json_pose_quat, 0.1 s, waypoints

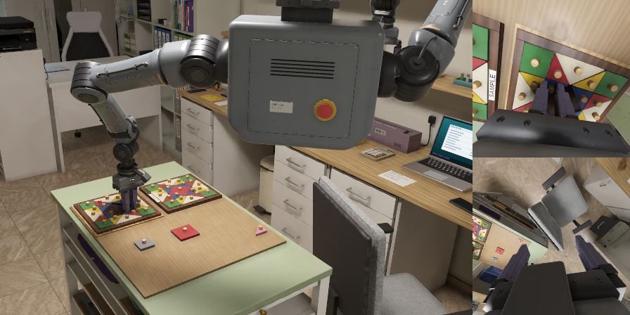R 496 -219 531, 0 0 -100, 0 -100 0, 94. L 299 568 39, -1 0 -100, -80 60 0, 18. Base. Camera -1138 -34 866, 91 15 -39, 17 -99 2
{"right": {"position": [0.496, -0.219, 0.531], "rotation": [0.000, 1.000, 0.000, 0.000], "gripper": 0.094}, "left": {"position": [0.299, 0.568, 0.039], "rotation": [0.003, 0.448, -0.894, -0.001], "gripper": 0.018}, "base": [0.000, 0.000, 0.000]}

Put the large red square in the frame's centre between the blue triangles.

{"right": {"position": [0.496, -0.219, 0.530]}, "left": {"position": [0.293, 0.551, 0.065], "rotation": [-0.001, 0.444, -0.896, -0.006]}}
